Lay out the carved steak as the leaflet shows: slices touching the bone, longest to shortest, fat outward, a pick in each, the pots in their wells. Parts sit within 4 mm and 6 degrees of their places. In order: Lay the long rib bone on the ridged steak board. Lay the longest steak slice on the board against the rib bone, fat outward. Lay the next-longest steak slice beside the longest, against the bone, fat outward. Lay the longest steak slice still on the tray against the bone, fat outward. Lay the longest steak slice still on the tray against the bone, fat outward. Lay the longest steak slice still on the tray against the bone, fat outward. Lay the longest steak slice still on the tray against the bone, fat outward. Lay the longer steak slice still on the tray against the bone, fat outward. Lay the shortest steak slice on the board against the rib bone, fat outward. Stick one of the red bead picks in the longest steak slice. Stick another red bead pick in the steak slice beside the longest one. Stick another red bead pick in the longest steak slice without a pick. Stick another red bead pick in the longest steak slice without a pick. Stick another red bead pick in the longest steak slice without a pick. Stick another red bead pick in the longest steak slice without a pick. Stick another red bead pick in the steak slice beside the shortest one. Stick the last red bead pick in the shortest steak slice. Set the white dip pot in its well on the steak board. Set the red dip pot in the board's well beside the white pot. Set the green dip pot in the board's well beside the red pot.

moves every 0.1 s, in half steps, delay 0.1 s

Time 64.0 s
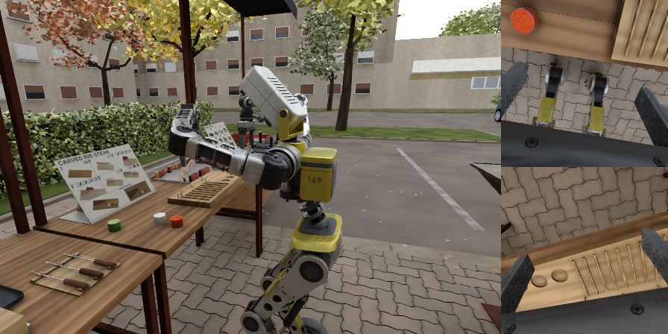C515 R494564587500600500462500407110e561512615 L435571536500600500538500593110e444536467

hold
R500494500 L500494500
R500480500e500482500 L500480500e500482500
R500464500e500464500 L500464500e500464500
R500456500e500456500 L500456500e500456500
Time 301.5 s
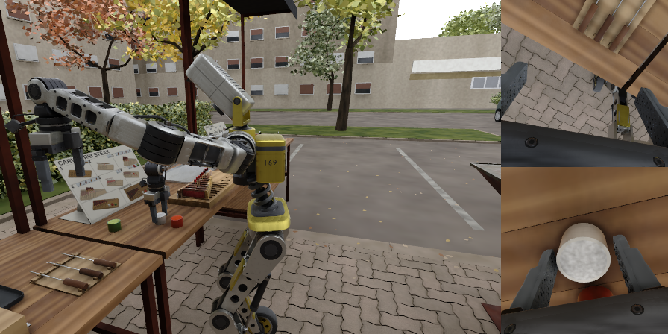C515 R403626514500600500531500595058e417564584 L384552413500600500501500600110e449526401

hold
R500500500500500500495
hold
R500500500500500500495
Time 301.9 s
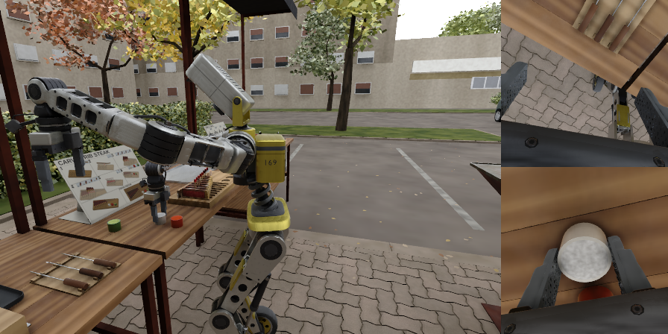C515 R403626514500600500531500595048e417564584 L384552413500600500501500600110e449526401

hold
R500498500
R500482500
R500460500
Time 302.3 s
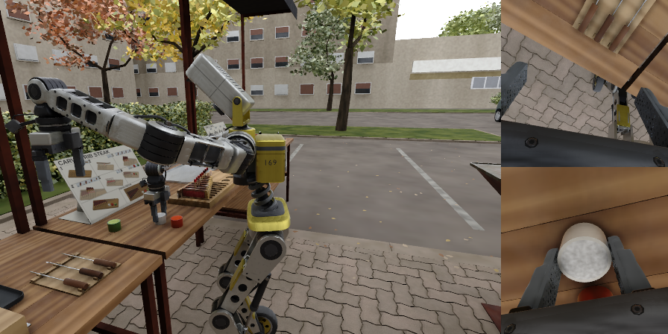C515 R403625514500600500531500595047e417564584 L384552413500600500501500600110e449526401

R500436500
R500416500
R499404503
R501404506
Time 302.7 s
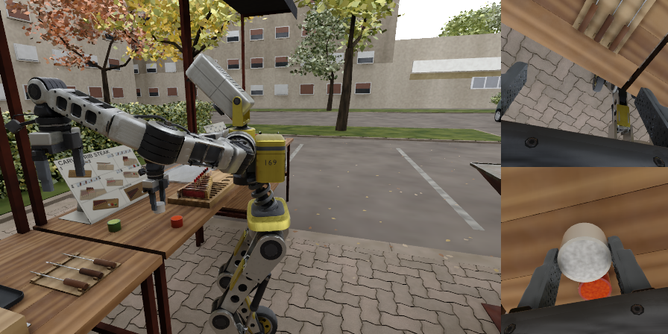C515 R403610514500600500531500595047e416558585 L384552413500600500501500600110e449526401

R506406527
R512414553
R521440585
R526468610
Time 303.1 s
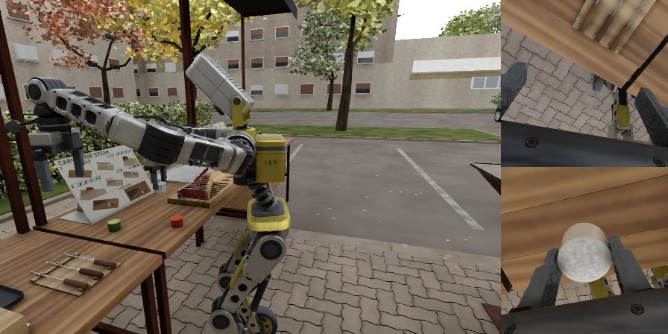C515 R404591522500600500531500595047e416548590 L384552413500600500501500600110e449526401

R529488624
R530498628
R531502630
R531502630e593498606
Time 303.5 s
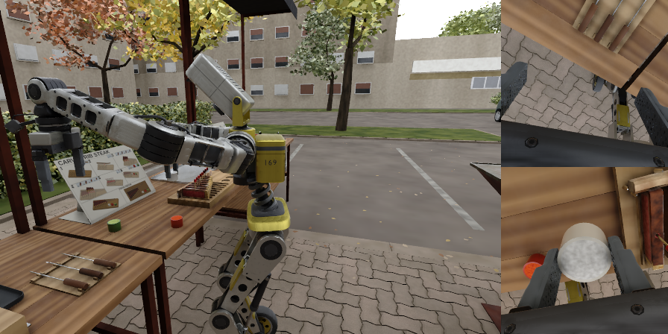C515 R411588549500600499531501595047e427547614 L384552413500600500501500600110e449526401

R532500629
R535500630
R539502628
R545502626
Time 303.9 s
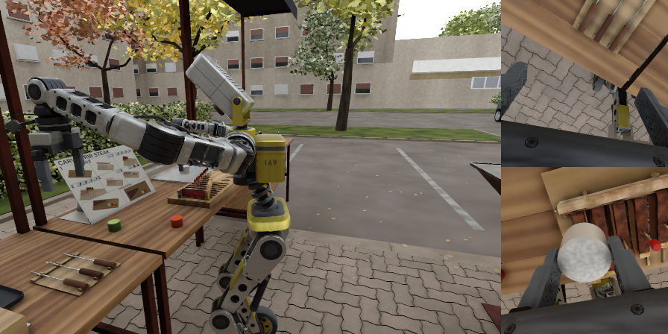C515 R418588576500600499531501595047e450547636 L384552413500600500501500600110e449526401

R552500622
R559500618
R567500614
R576500609
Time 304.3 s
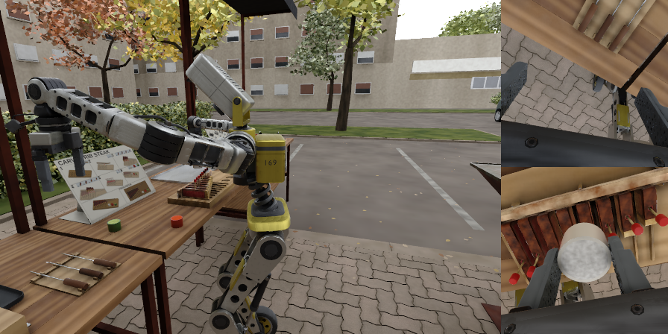C515 R430588602500600500531500595047e481547646 L384552413500600500501500600110e449526401

R586500601e652496480
R592502592e646508465
R591514582
R585532571
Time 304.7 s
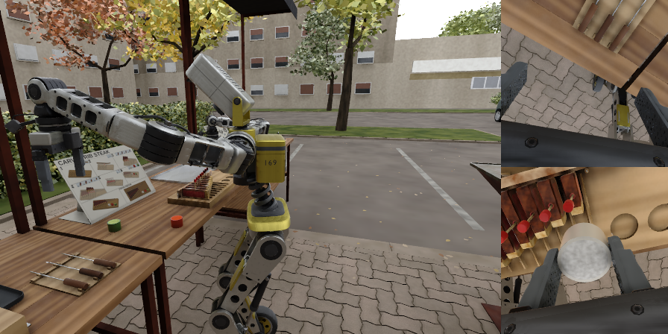C515 R449589623500600500531500595047e514547642 L384552413500600500501500600110e449526401

R565556553
R540574534e549504469
R519580517e520504486
R506576506e503500498
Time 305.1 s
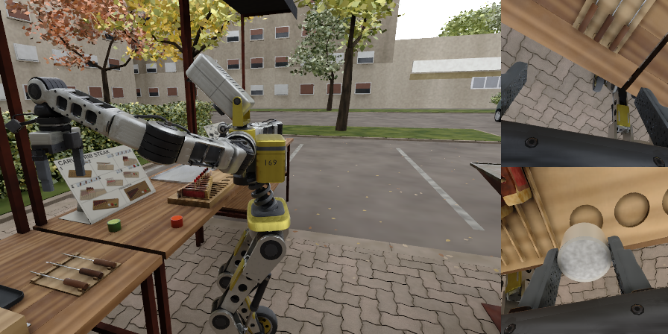C515 R461602634500600500531500595047e533547633 L384552413500600500501500600110e449526401

R500560500e498504504
R500542500e499502503
R500520500
R500506500
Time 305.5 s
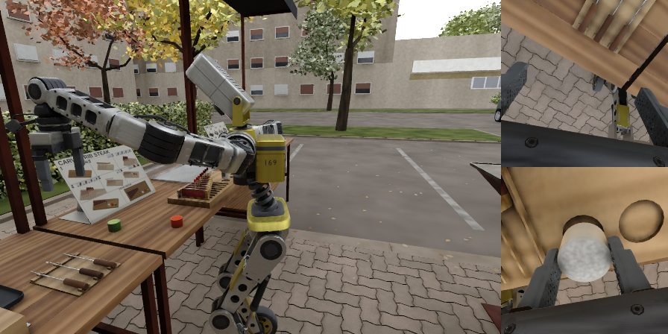C515 R461614634500600500531500595047e533547633 L384552413500600500501500600110e449526401

hold
hold
R500508500
R499516498
R499518498
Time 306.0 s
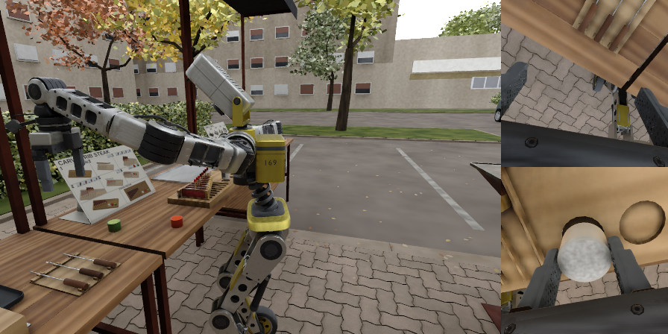C515 R461615634500600500531500595047e532547633 L384552413500600500501500600110e449526401

R500514500
R500512500
R500512500
R500508500
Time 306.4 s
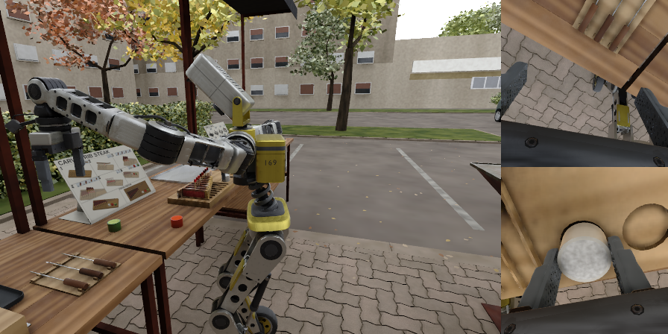C515 R461619634500600500531500595047e531547633 L384552413500600500501500600110e449526401

hold
hold
R500500500500500500514
hold
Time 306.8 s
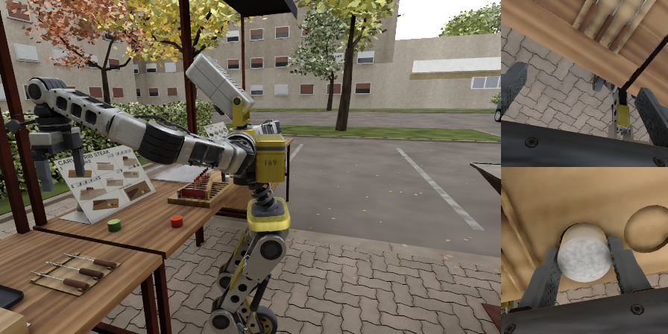C515 R461620634500600500531500595047e531547634 L384552413500600500501500600110e449526401

hold
hold
R500496500
R500480500
R500460500
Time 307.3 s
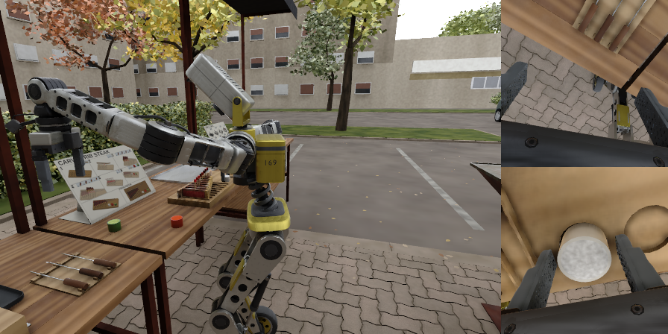C515 R461620634500600500531500595061e531547634 L384552413500600500501500600110e449526401

R499434498e511504491 Le500500500
R494414494e505506497 Le500500500
R476408479500502500500e482502513 Le500500500
R456416459500504500500e450500533
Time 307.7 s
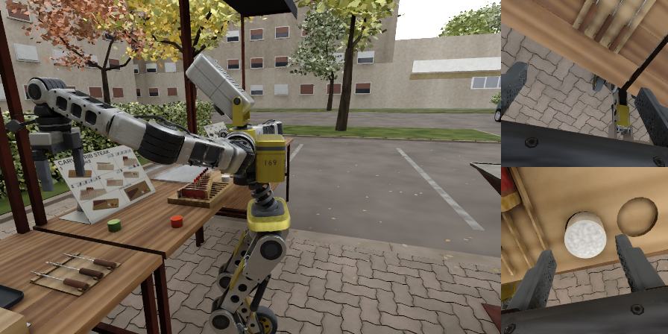C515 R461606633500600500531500595061e533547632 L384552413500600500501500600110e449526401

R430442439500504500500e412498551 Le502496499
R411470422500506500500e380496555
R405490407499506498500e354500551
R407498399500506500500
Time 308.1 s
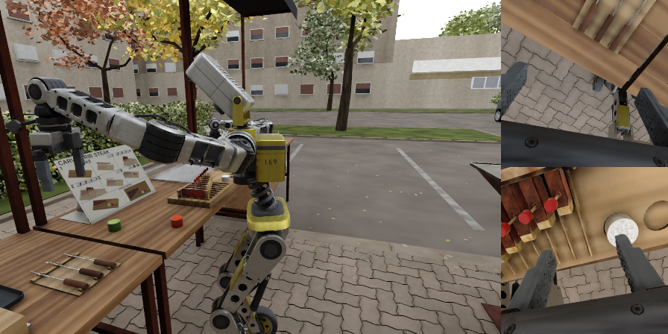C515 R447593621500600501534500594061e516547642 L384553413500600500501500600110e449526401

R420500389498508501500
R434500381498508501500
R449500375498508501500
R459502369498508501500e347502466
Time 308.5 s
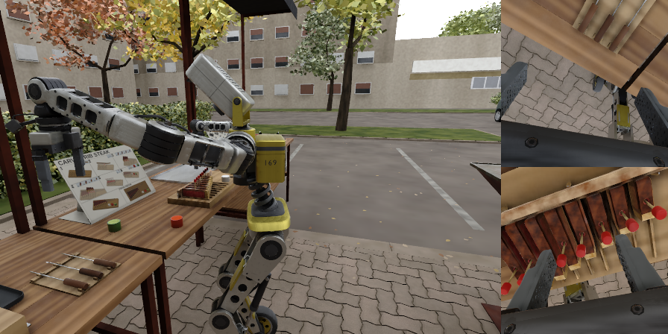C515 R429593598500600500539500592061e481548646 L384552413500600500501500600110e449526401

R472502366500508500500e349500446
R480500364500508500500e355498429
R489500364498508501500e368498414
R495500362498508501500e382494399
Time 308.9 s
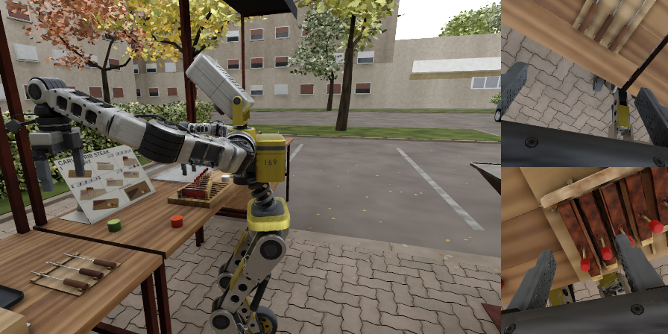C515 R423593569500600501544499590061e449548635 L384552413500600500501500600110e449526401

R498500363498508501500e394494388
R498500363498508501500e410490379
R498500363498506501500e425490370
R499504365498506501500
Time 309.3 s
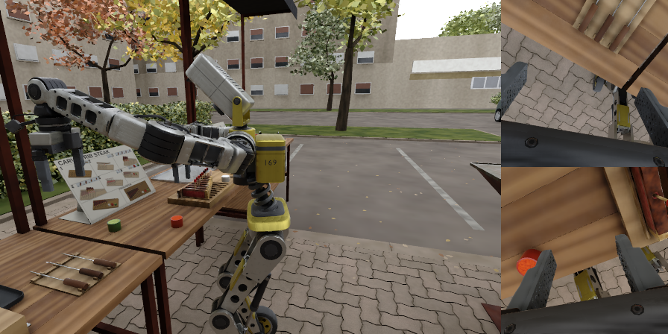C515 R422593539500600501550500587061e425546611 L383552413500600500501500600110e449526401

R500520375498508501500
R498540393
R497562423498504501500
R497576455
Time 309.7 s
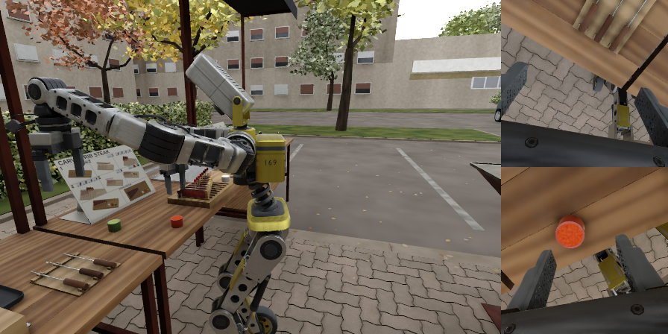C515 R422597513500600501553499585061e415547584 L384552413500600500501500600110e449526401

R496568481
R497548495
R500526500
hold
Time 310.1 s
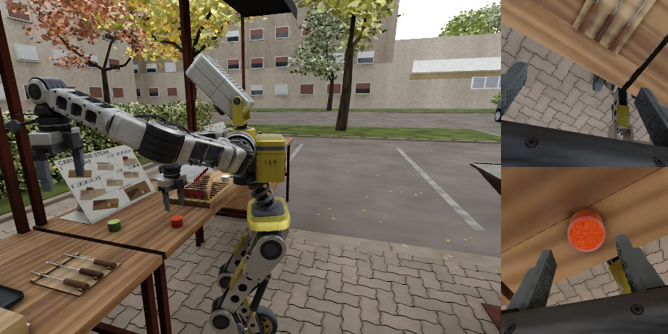C515 R421611506500600500554500584061e415554578 L384552413500600500501500600110e449526401

hold
R498500501
R498502501500500500507
R503518501
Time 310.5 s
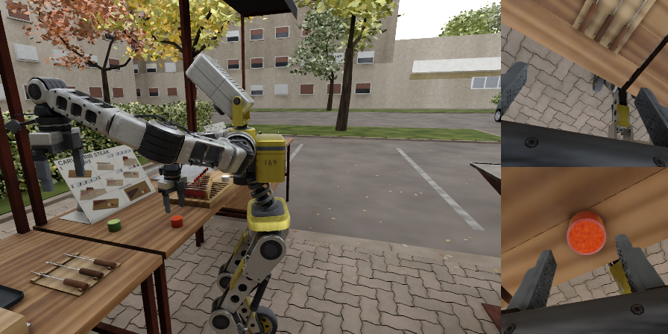C515 R421612506499600500554500584062e415555578 L384552413500600500501500600110e449526401

R504536500
R504548500
R503552501
R501544502499500498500
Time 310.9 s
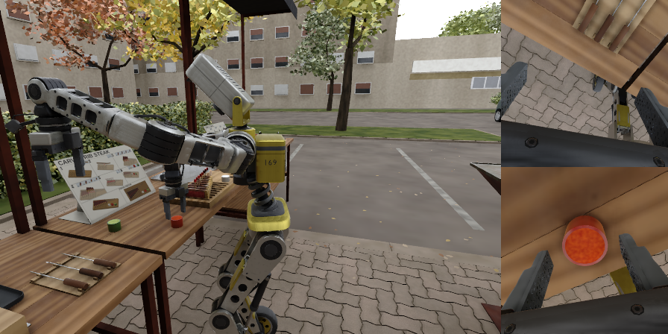C515 R422620506500600500554500584068e415558578 L384552413500600500501500600110e449526401

R500530500
R500516500
hold
hold
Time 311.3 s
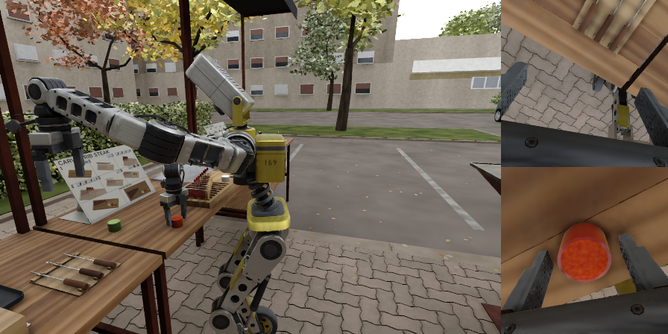C515 R422626506500600500554500584068e416562578 L384552413500600500501500600110e449526401

hold
R500500500500500500495
hold
R500500500500500500495
hold
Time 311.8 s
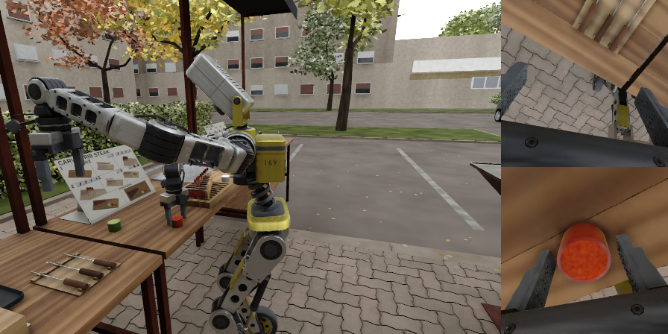C515 R422626507500600500554500584058e416562578 L384552413500600500501500600110e449526401

R500500500500500500495
hold
R500500500500500500495
hold
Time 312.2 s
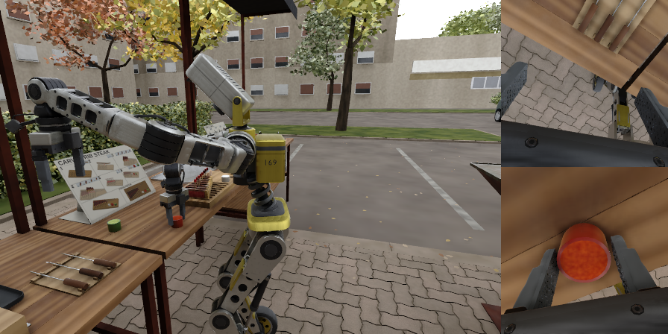C515 R422626507500600500554500584048e416562578 L384552413500600500501500600110e449526401

R500500500500500500495
hold
R500500500500500500495
hold
R500490500
R500472500
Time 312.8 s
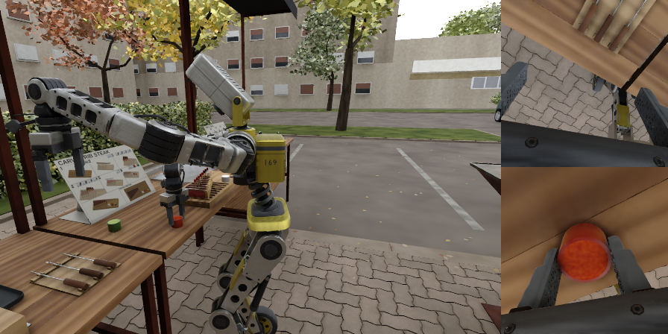C515 R422626507500600500554500584047e416562578 L384552413500600500501500600110e449526401

R500446500
R499420498
R498406501
R498400504
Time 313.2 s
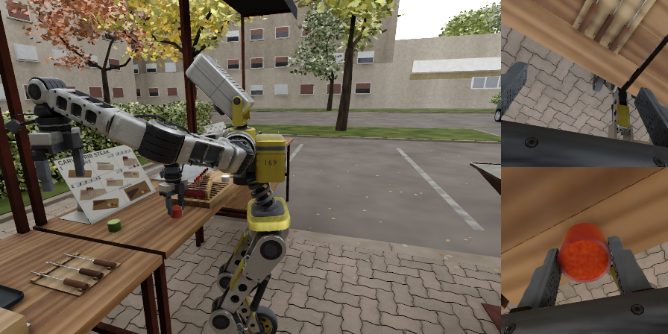C515 R422612506500600499554500584047e415557579 L384552413500600500501500600110e449526401

R496402521502502499500
R492408546502506499500
R485430578500508500500
R478460607500510500500
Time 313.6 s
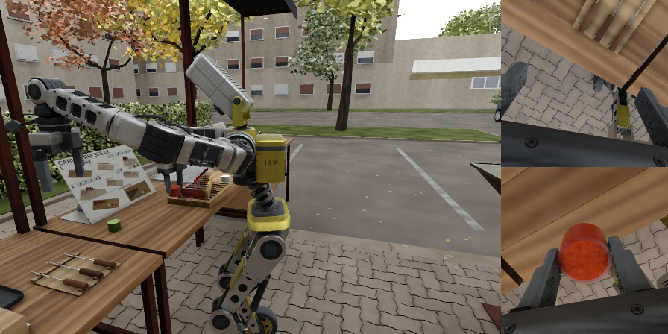C515 R421592513500600500557500582047e415546583 L384552413500600500501500600110e449526401

R478484626500510500500
R483496634502512499500
R488500636502512499500
R495502636502512499500
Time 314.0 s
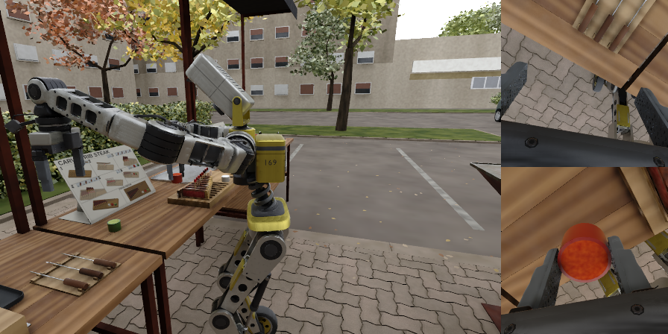C515 R417588541500600499564500577047e424545608 L384552413500600500501500600110e449526401

R502502637502514499500
R509500636500514500500
R519500634500514500500
R528502634502514499500
